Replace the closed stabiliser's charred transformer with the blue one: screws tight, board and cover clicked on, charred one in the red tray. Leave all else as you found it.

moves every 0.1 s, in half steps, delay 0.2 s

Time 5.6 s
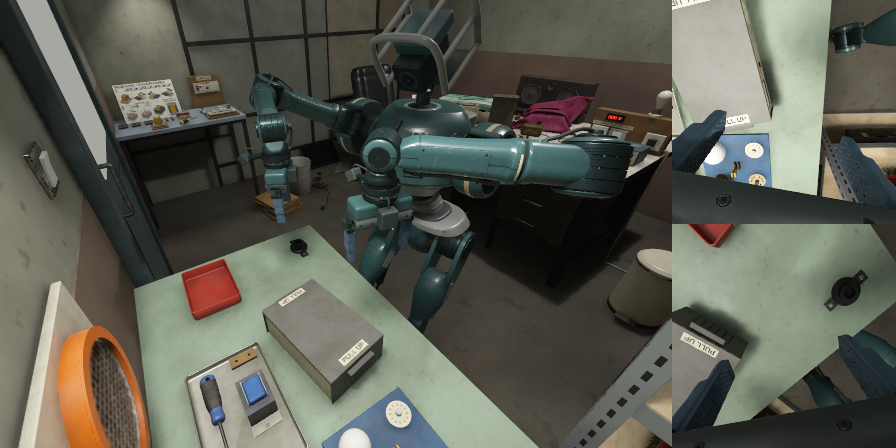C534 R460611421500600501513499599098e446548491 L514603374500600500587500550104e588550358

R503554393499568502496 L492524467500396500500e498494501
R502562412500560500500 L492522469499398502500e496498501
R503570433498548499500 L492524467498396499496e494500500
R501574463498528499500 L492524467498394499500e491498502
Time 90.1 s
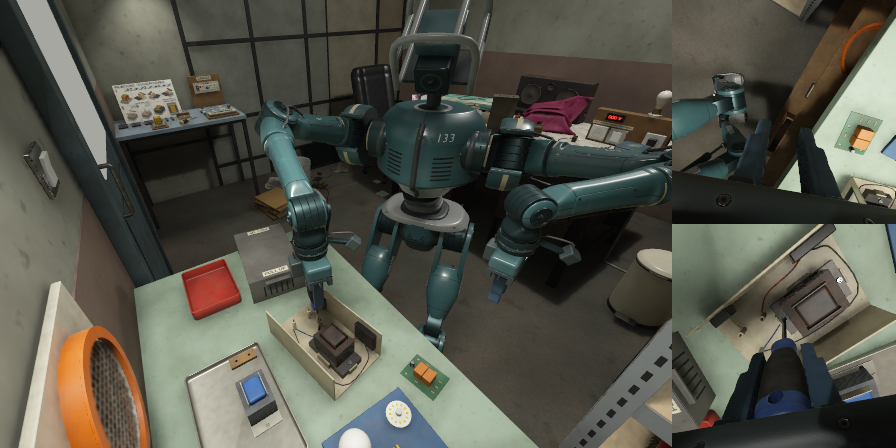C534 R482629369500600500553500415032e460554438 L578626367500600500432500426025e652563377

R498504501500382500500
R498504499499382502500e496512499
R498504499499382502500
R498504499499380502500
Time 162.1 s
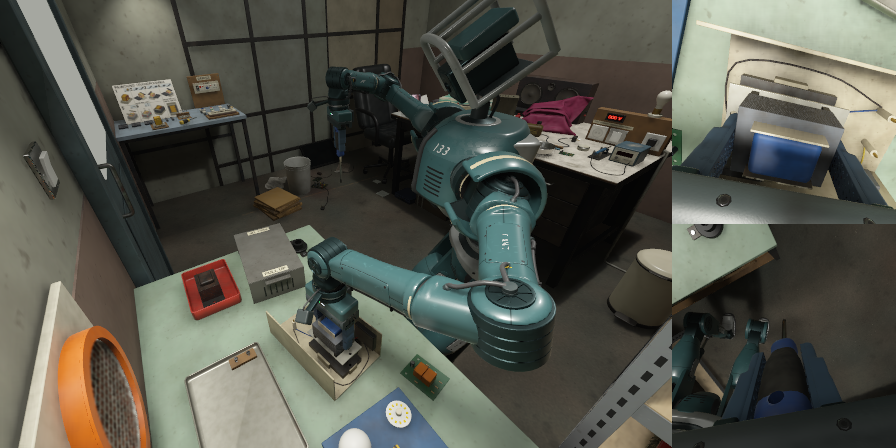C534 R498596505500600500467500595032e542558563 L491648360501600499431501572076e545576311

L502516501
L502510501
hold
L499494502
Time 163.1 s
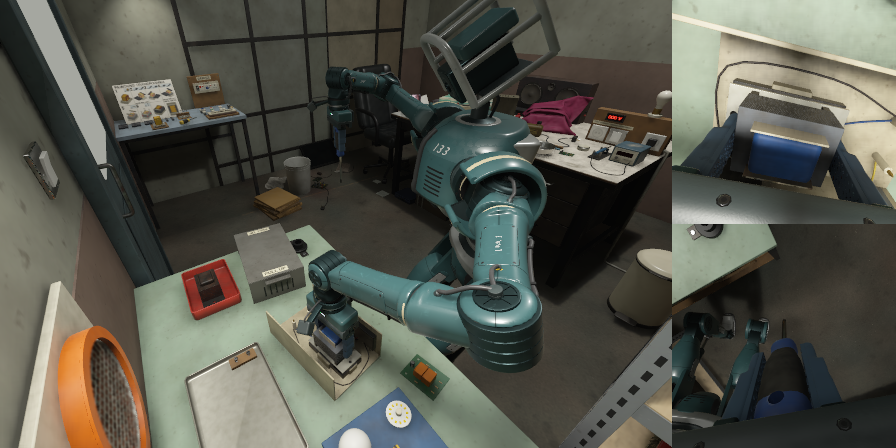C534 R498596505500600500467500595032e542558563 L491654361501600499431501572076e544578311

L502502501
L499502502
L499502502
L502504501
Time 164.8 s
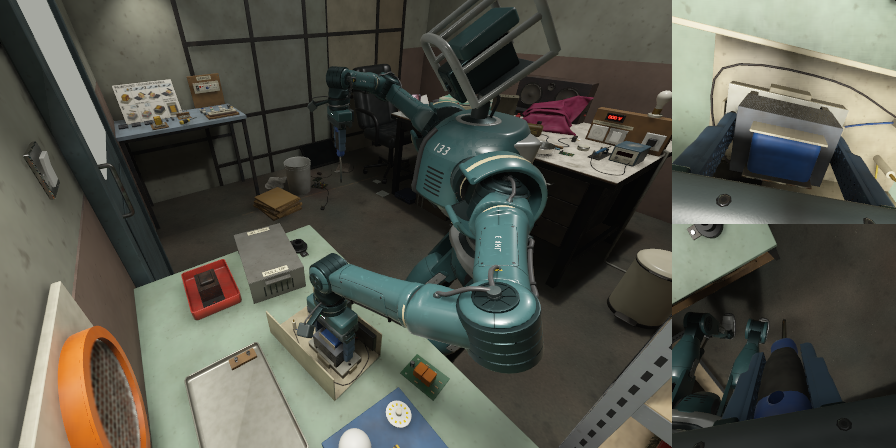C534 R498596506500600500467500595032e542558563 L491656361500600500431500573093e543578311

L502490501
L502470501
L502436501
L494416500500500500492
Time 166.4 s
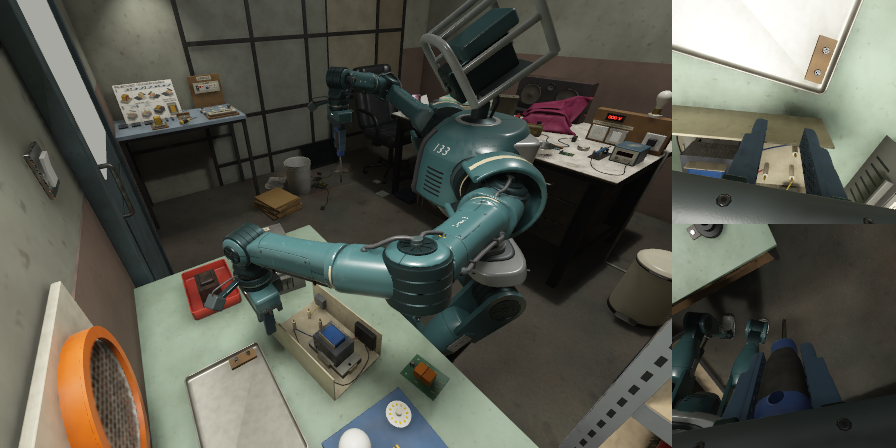C534 R498596506500600500467500595032e542558563 L451637361501600501443500582026e517572330

L465544499
L488554499
L499544498
L501526498
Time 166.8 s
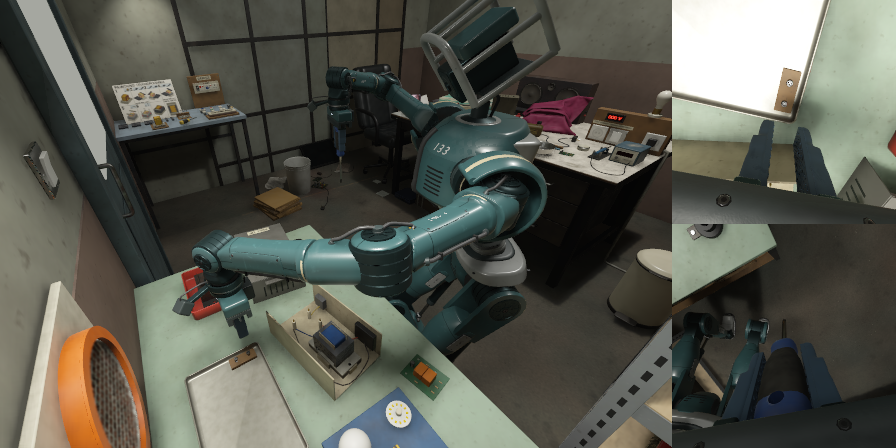C534 R498596506500600500467500595032e542558563 L441644361501600500446501584020e511577338

L500512500
hold
hold
L501514498
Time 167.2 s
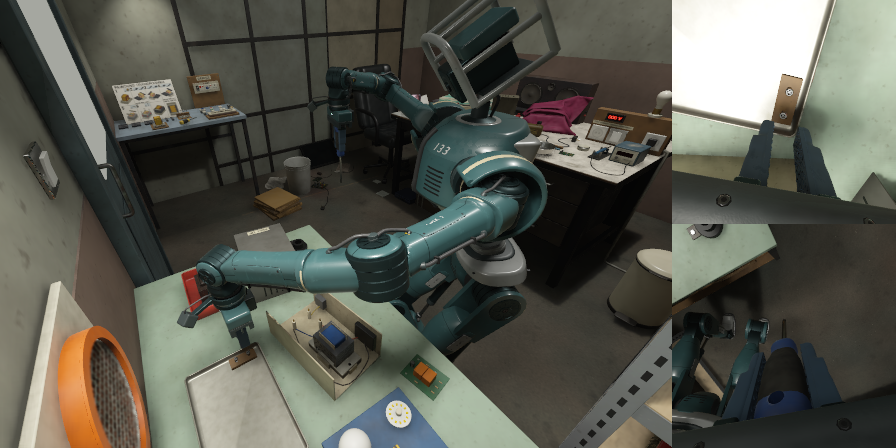C534 R498596506500600500467500595032e543558563 L440649360500600499446501584020e510578338

L501532498502500501500
L501546498
L499552498500500500497
L500542500500500500500
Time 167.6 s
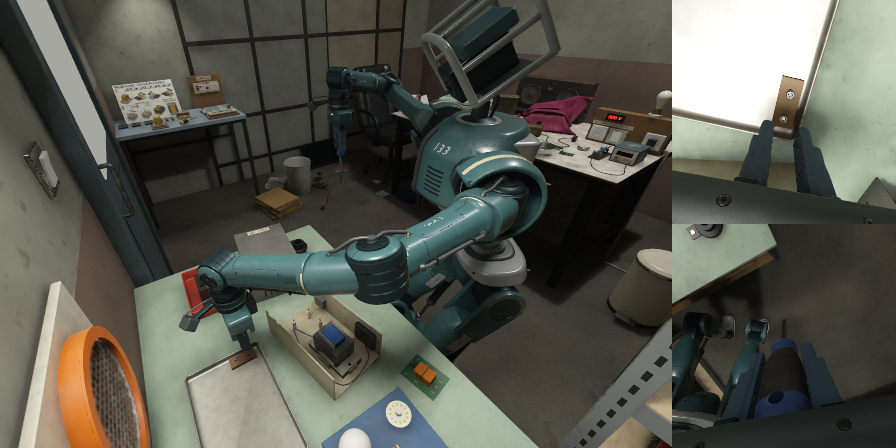C534 R498596506500600500467500595032e542558563 L440654360500600500446500584020e510581338

L500526500
L500510500
hold
hold
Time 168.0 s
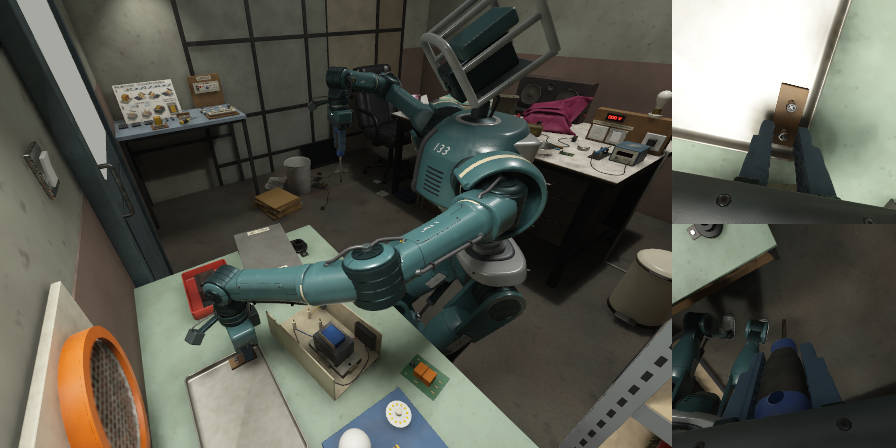C534 R498596506500600500467500595032e543558563 L440661360500600500446500584017e510585339

hold
L500500500500500500483
hold
hold
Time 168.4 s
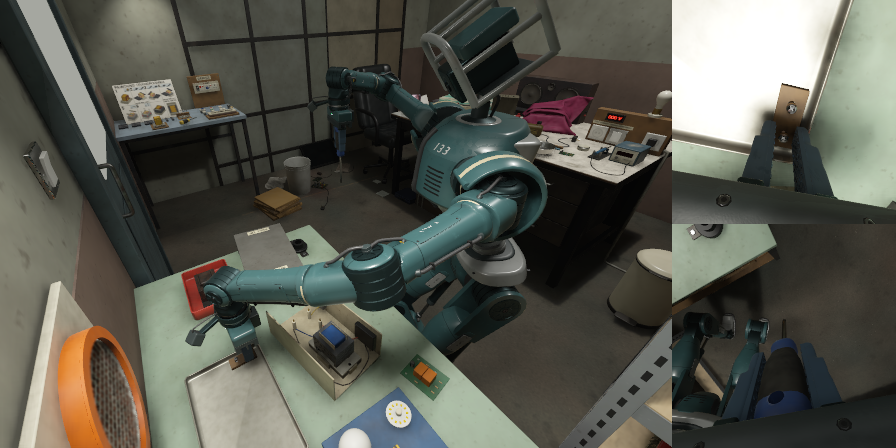C534 R498596506500600500467500595032e542558563 L440662360500600500446500584009e510585339

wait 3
L500494500
L500484500
L498464499
L498442499
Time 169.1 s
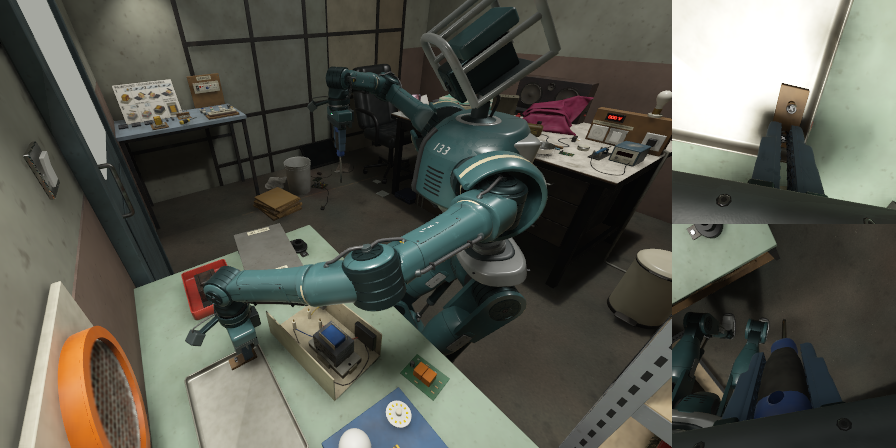C534 R498596506500600500467500595032e542558563 L440661360500600500446500584007e510584339

L502414501
L510398503500504500500
L531414508501530498500
L558446515501558498500
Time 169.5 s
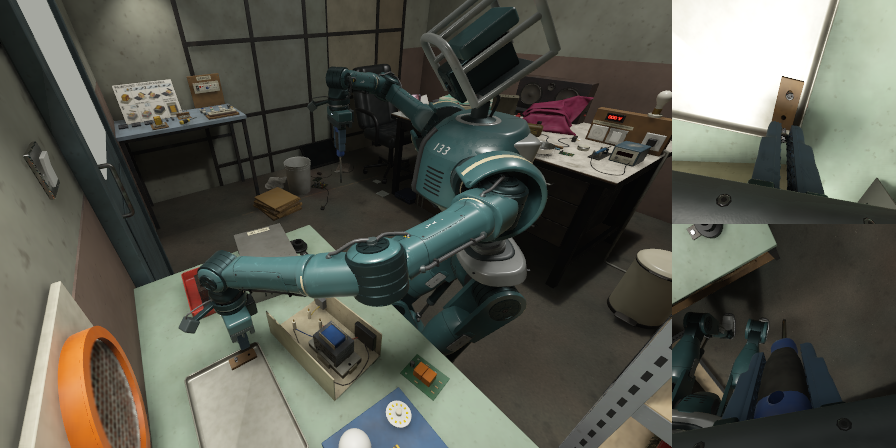C534 R498596506500600500467500595032e542558563 L441646360500600500447500585007e512576336

L583476522501582498500e551482447
L599492526501596498500e557484447
L606500528501602498500
L608502528502604499500
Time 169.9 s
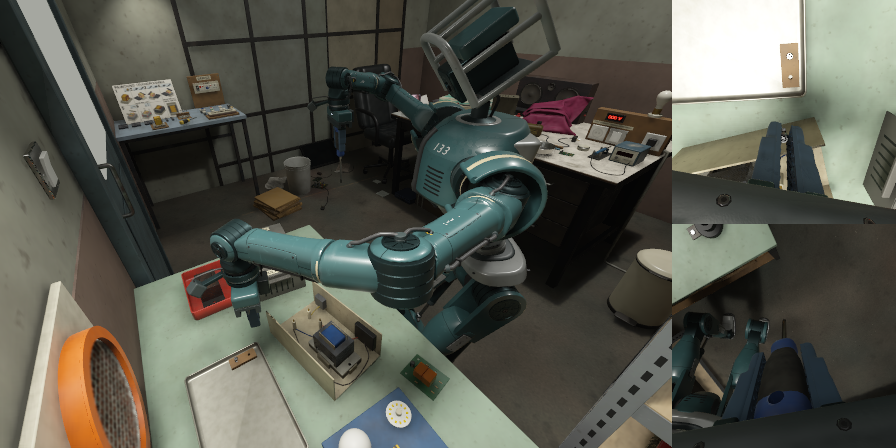C534 R498596506500600500467500595032e542558563 L455636364500600500491500600007e522571326

L599508526502598499500
L583520522501586498500
L554542514501552498500
L523558506501518498500
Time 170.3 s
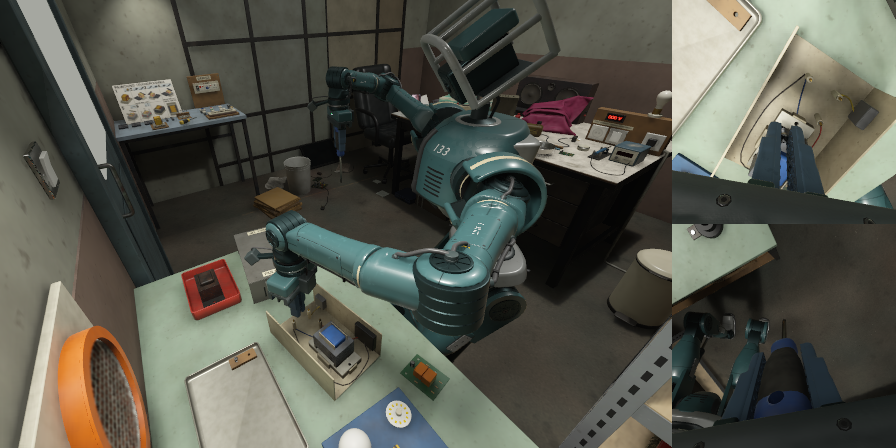C534 R498596506500600500467500595032e542559563 L477637369499600500561501579007e533573317

L506550502
L500534500
L500516500
hold
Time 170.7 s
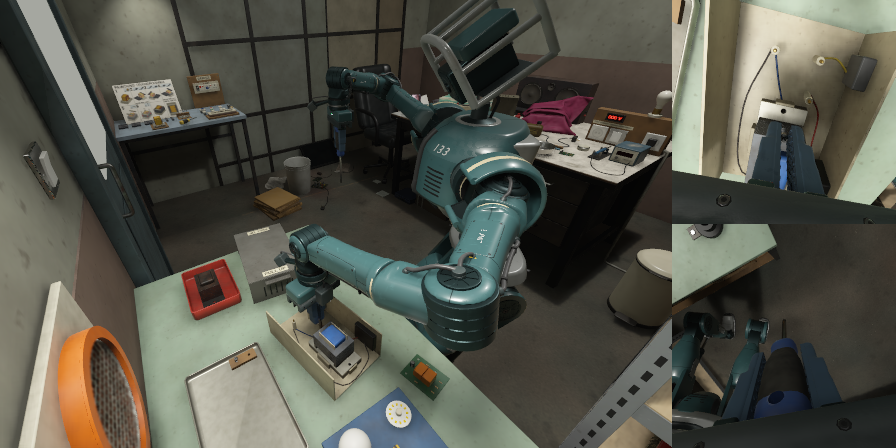C534 R498596506500600500467500595032e542559563 L482647370500600500573500569007e533577317

hold
hold
L500510500
L500522500
L500530500e493504504
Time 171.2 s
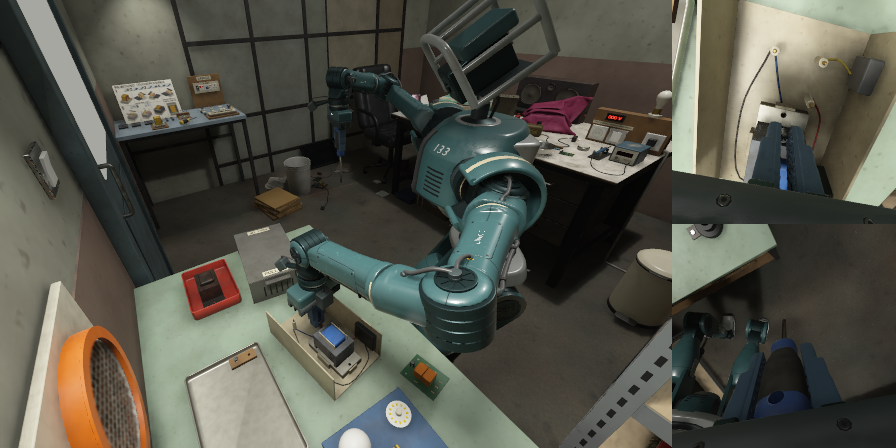C534 R498596506500600500467500595032e542559563 L482648370500600500572500569007e533577317

L500530500e495502503
L500524500
L500518500
L500510500
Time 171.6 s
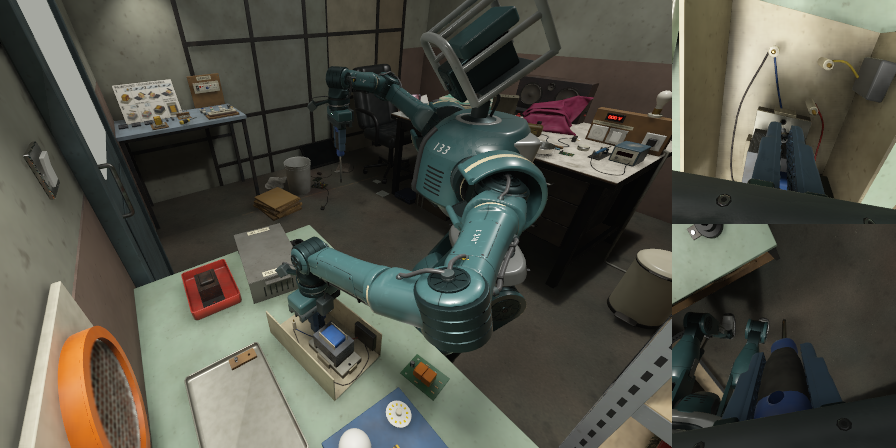C534 R498596506500600500467500595032e543558563 L482655370500600500572500569007e531578318

hold
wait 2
L500502500
L500506500
L500508500
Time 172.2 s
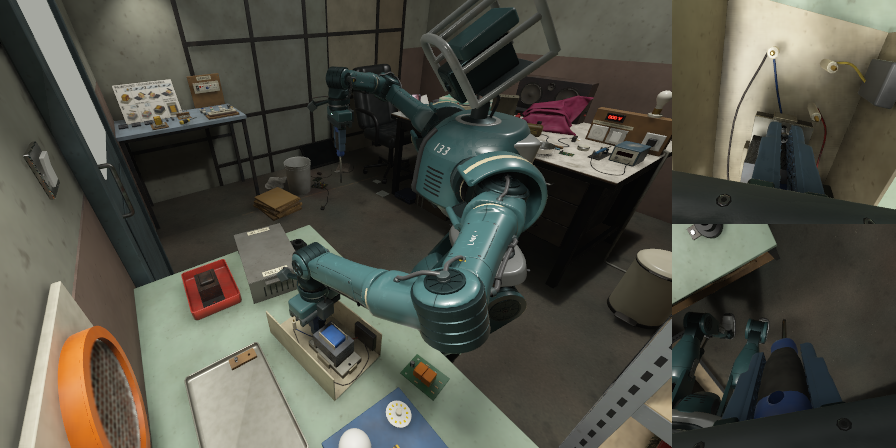C534 R498596506500600500467500595032e542558563 L482656370500600500572500569007e531579318

L500508500
L500508500
L500508500
L500500500
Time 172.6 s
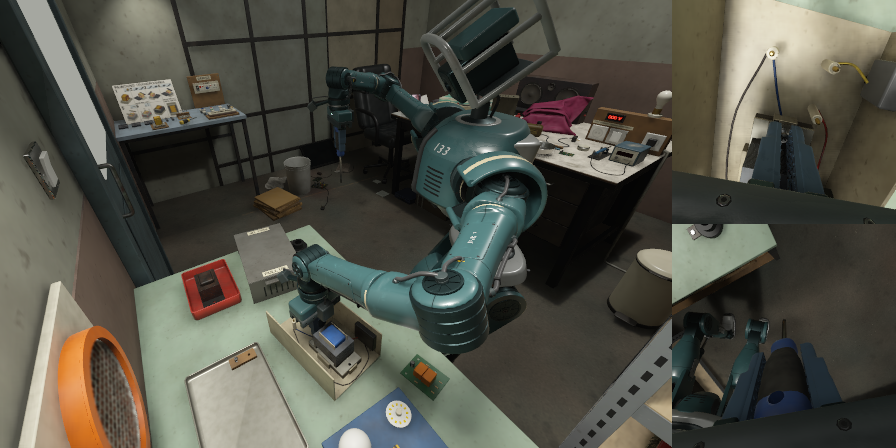C534 R498596506500600500467500595032e542558563 L482658370500600500572500569007e531579318

hold
hold
hold
hold
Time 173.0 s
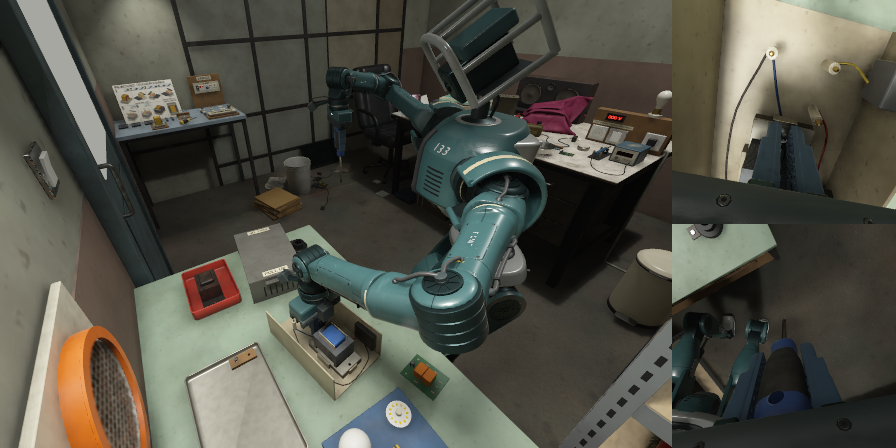C534 R498596506500600500467500595032e542558563 L482658370500600500572500569007e531579318

hold
L500494500
L500490500
hold
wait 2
